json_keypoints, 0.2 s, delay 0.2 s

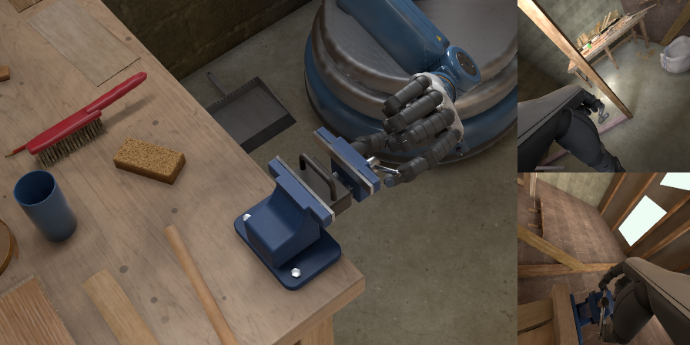R 511 -685 775, -8 -100 0, 69 -5 72, 46, tips -6 22 173, 36 115 179, 9 62 104, -14 58 92, -30 56 83. L 502 -94 943, 0 0 -100, -100 0 0, 136, tips 21 16 175, 30 -148 177, 6 -149 178, -18 -150 173, -40 -147 146. Camera 950 -1136 1654, -51 30 -81, 64 76 -12
{"right": {"points": [521.1, -565.0, 774.8, 488.8, -682.8, 751.4, 534.0, -686.3, 798.8], "thumb": [-5.6, 21.5, 172.6], "index": [36.4, 114.8, 178.8], "middle": [8.8, 61.9, 103.7], "ring": [-14.0, 57.6, 91.9], "little": [-30.0, 55.9, 83.4]}, "left": {"points": [502.6, -94.1, 1062.7, 424.1, -93.8, 943.0, 580.4, -93.9, 942.5], "thumb": [21.3, 15.5, 175.3], "index": [29.9, -148.5, 177.0], "middle": [5.7, -149.0, 177.9], "ring": [-17.8, -150.0, 172.6], "little": [-39.9, -147.0, 145.9]}}

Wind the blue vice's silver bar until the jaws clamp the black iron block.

{"right": {"points": [512.8, -569.1, 780.0, 483.7, -687.8, 751.1, 525.8, -689.8, 812.2], "thumb": [21.6, 14.6, 176.9], "index": [21.4, 118.2, 177.7], "middle": [8.8, 61.9, 103.9], "ring": [-13.9, 57.6, 91.3], "little": [-29.5, 55.9, 83.6]}, "left": {"points": [501.5, -93.8, 1063.2, 423.1, -93.5, 943.4, 579.4, -93.7, 943.1]}}
